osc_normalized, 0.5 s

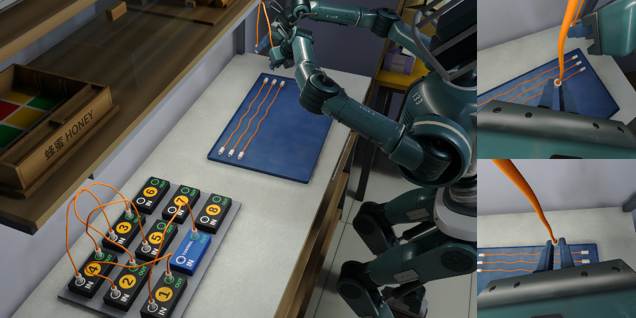R 706 -224 1022, 62 15 -77, 25 -97 1, 13. L 607 -131 1021, 52 -37 -77, -58 -82 0, 13. Base. Camera 56 1260 1882, 34 -68 -65, -90 -44 0

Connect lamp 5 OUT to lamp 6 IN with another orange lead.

[0.000, 0.000, 0.000, 0.000, 0.000, 0.000, 1.00, 0.000, 0.000, 0.000, 0.000, 0.000, 0.000, 1.00, 0.026, 0.374, 0.070]
